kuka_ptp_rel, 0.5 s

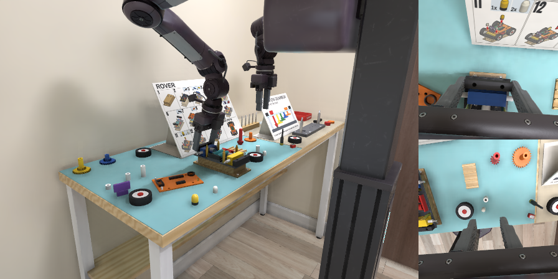R joints 96 62 -120 136 -70 -15 -18, 298 -222 182, 0 0 -100, -4 -100 0, 38. L joints 78 8 -120 95 -58 -29 -6, 400 -3 65, 25 -1 -97, -2 -100 0, 75. Torso joints 854. Base. Camera -202 695 364, 61 -74 -29, -77 -64 1

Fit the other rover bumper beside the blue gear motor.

R: GRIP(37.9)
L: PTP_REL {A1 -0.54, A2 -0.10, A3 -0.43, A4 -0.90, A5 0.86, A6 -0.09, A7 -0.80}
L: GRIP(63.9)
